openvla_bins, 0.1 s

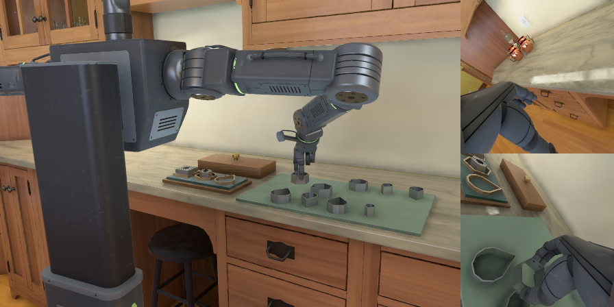R 207 60 1116, 3 98 22, 5 -22 97, 40, tips 13 13 104, 20 66 105, 5 66 105, -8 36 48, -18 35 42. L -641 -78 1351, 3 97 22, 33 20 -92, 81, tips 13 10 103, 18 -89 104, 3 -90 105, -11 -90 102, -24 -88 86. Base. Camera 403, -3 -97 -22

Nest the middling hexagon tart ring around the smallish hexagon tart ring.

113 126 139 128 128 128 81 128 128 128 128 128 128 128 128 128 128 128 128 128 128 128 128 128 128 128 128 128 255 128 128 128 128 128 128 128 128 128 128 128 128 128 128 128 128 128 128
